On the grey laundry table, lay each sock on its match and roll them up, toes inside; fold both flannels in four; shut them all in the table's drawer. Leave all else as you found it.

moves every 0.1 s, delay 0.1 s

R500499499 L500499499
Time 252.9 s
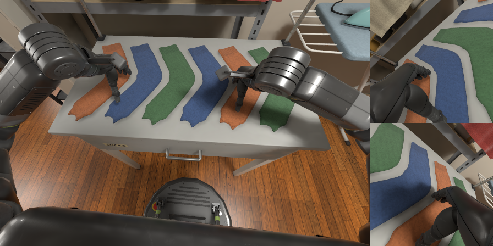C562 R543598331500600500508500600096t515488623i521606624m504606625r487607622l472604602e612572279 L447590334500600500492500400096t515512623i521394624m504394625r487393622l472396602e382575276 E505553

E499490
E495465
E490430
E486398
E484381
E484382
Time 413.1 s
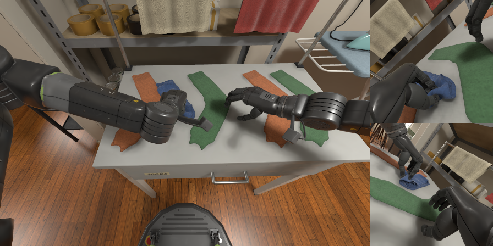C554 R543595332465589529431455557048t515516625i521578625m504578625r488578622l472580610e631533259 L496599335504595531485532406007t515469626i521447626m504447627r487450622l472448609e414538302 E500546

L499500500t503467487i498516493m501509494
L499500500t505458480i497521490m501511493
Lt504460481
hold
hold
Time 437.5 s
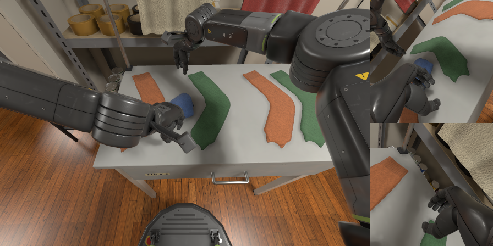C554 R496591387502600496453504588036t515522625i521572625m504573626r488573622l473575609e558531308 L492591307501600502457502410035t515478624i521428625m504428625r487427621l472425609e404525293 E500546

R497500501
R501499499500500500500
hold
L501499499
hold
L501499499
L502499499
hold
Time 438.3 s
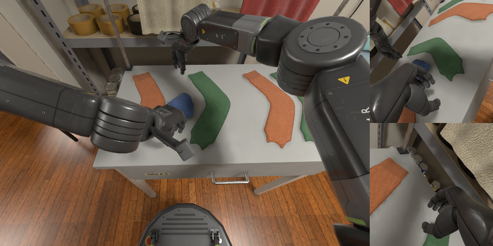C554 R494592388502600495454505588036t515522625i521572625m504573626r488573622l473575609e554533308 L493592305501600502454503411035t515478624i521428625m504428625r487427621l472425609e404526293 E500546

hold
L501499499
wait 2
B500503500
B500513500
B500528500
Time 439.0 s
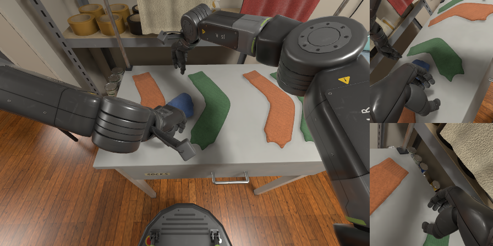C554 R494592388502600495454505588036t515522625i521572625m504573626r488573622l473575609e554533308 L493592305501600502454503411035t515478624i521428625m504428625r487427621l472425609e404526294 E500546

B500542500
B500553501
B500558501
B500559500
B500555500
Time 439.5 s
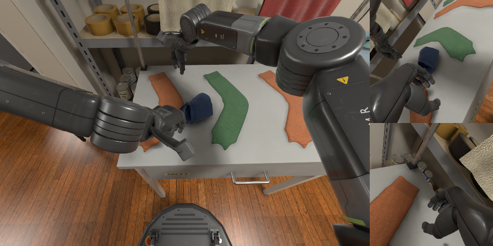C554 R493592388502600495453505588036t515522625i521572625m504573626r488573622l473575609e554533309 L492592305501600502454503411035t515478624i521428625m504428625r487427621l472425609e404526293 E500546

R503498499 B500547500
B500535500
B500521500
hold
hold
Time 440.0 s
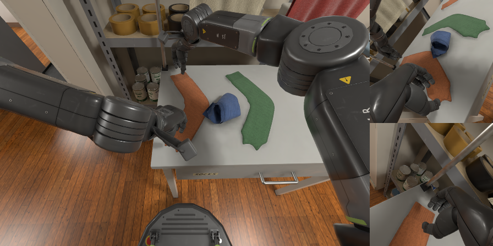C554 R495592388503600495454505588036t515522625i521572625m504573626r488573622l473575609e557533309 L494592305502600502454503411035t515478624i521428625m504428625r487427621l472425609e407526294 E500546

hold
hold
hold
hold
hold
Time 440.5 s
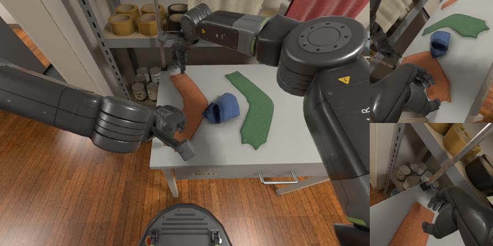C554 R493592388502600495454505588036t515522625i521572625m504573626r488573622l473575609e554533309 L493592305501600502454503411035t515478624i521428625m504428625r487427621l472425609e404526294 E500546

hold
R501501501 L501501500
R500503503 L501504500
R499506504 L500507501
R499507505 L501509501
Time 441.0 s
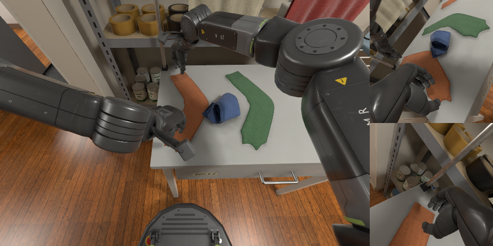C554 R493592389502600495454505588036t515522625i521572625m504573626r488573622l473575609e553534309 L493592305501600502454503411035t515478624i521428625m504428625r487427621l472425609e404526294 E500546

R499509505 L501510501501500500500
R499509504 L501510501
R500510502 L500510500
R501510500 L500510500
R501510499 L501510499
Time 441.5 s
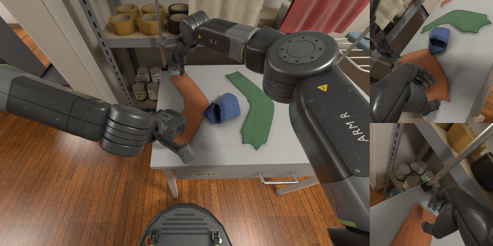C554 R493597391502600495454505588036t515522625i521572625m504573626r488573622l473575609e550538309 L493597306501600503454503411035t515478624i521428625m504428625r487427621l472425609e405530295 E500546

R500510499 L501509499
R501509499 L501508499
R501506499 L501506499
R501503498 L501504499
hold
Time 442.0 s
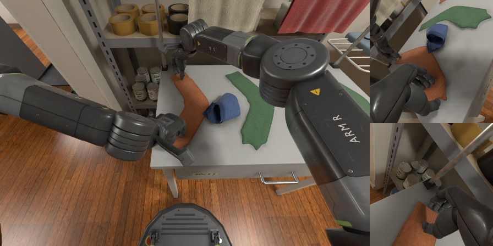C554 R493602391502600495454505588036t515522625i521572625m504573626r488573622l473575609e549541309 L493602306501600503454503411035t515478624i521428625m504428625r487427621l472425609e405534296 E500546

hold
Lt501501500
hold
Rt500506500i500496500m500495500r500495500l500496500 Lt501496500i500504500m500504500r500505500l500505500
R501500497 L501500500
R502500496t500506500i500495500m500495500r500495500l500496500 L502500501t500496500i500504500m500504500r500505500l500506500
